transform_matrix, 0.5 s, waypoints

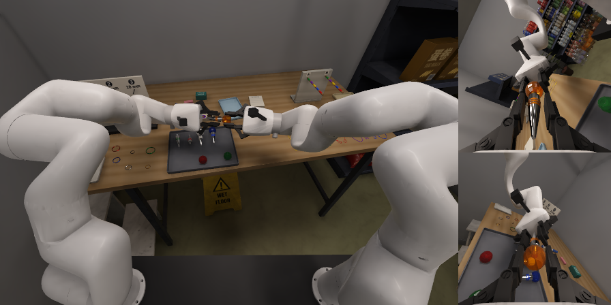R 547 -11 180, 17 98 -3, 83 -13 54, 33. L 558 56 177, -17 -98 4, -46 5 -89, 30. Camera -24 -1 644, 66 0 -75, -1 -100 0
right matrix: -0.524 0.834 0.174 0.547 0.119 -0.130 0.984 -0.011 0.843 0.536 -0.031 0.180; gripper: 0.033
left matrix: -0.869 -0.462 -0.174 0.558 0.171 0.050 -0.984 0.056 0.464 -0.885 0.036 0.177; gripper: 0.030

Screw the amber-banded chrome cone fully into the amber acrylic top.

right matrix: -0.521 0.835 0.174 0.547 0.118 -0.132 0.984 -0.011 0.845 0.534 -0.030 0.181; gripper: 0.023
left matrix: -0.869 -0.462 -0.174 0.559 0.171 0.050 -0.984 0.056 0.464 -0.885 0.036 0.178; gripper: 0.000
